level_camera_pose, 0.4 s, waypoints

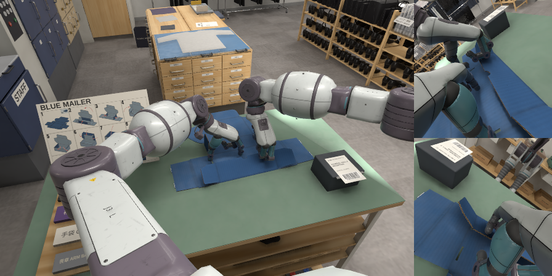R 186 679 736, -4 98 21, 23 21 -95, 25, tips 24 26 133, 26 87 129, 9 55 93. L 49 694 735, -1 100 1, -97 -1 -22, 68, tips 18 1 153, 19 -121 153, 9 -55 91. Base. Camera 1535, -2 64 77, 100 3 0
R546670434496598521523521405025t500500500i500500500m500500500 L512674434499600501403499478068t500500500i500500500m500500500 B500500500

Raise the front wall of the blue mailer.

R548671437492595530524531408030i496510513m500499500 L512678434500600500402500478066t503500500i503504501
